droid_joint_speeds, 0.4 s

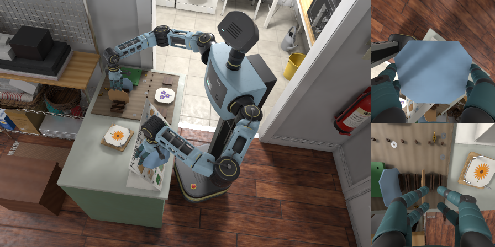R joints 67 52 -72 71 -98 84 129, 547 -355 1019, 0 9 -100, 38 92 8, 14, tips 19 -15 131, 19 15 131, -19 16 131, -19 -15 131. L joints 90 50 -84 105 -88 95 65, 469 195 1153, 0 -1 -100, 99 17 0, 112, tips 19 73 127, 19 -73 127, -19 -73 127, -19 73 127. Torso joints 850. Base. Camera 581 682 2142, -25 -50 -83, -94 32 9

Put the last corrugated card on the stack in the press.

[-0.02, -0.05, -0.03, -0.13, -0.08, -0.04, -0.01, 0.87, 0.000, 0.000, 0.000, 0.000, 0.000, 0.000, 0.000, 0.000, 0.000, 0.000, 0.000, 0.000, 0.00, -0.01, 0.00, -0.01, -0.01, 0.01, 0.00, 0.00, 0.000, -0.002, 0.002, 0.000, -0.004, -0.001, 0.000, 0.000, 0.000, 0.000, 0.000, 0.000, 0.000, 0.000, 0.000, 0.000]
